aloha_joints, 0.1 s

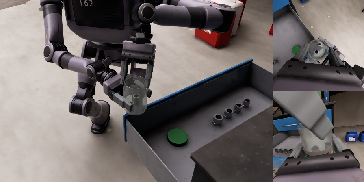R joints 44 -12 -59 69 -155 17 7, 508 253 211, 51 86 -8, 86 -51 0, 81. L joints 93 54 -79 114 -109 85 58, 498 240 272, 50 -1 -86, -2 -100 0, 67. Torso joints 196. Camera 1099 378 742, -75 -17 -64, -22 98 0
[1.620, 0.943, -1.385, 1.996, -1.900, 1.487, 1.020, 0.71, 0.776, -0.215, -1.030, 1.212, -2.700, 0.304, 0.122, 0.86, 0.196]

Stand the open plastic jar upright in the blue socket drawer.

[1.620, 0.942, -1.385, 1.996, -1.900, 1.488, 1.020, 0.65, 0.771, -0.212, -1.028, 1.221, -2.702, 0.307, 0.122, 1.00, 0.196]
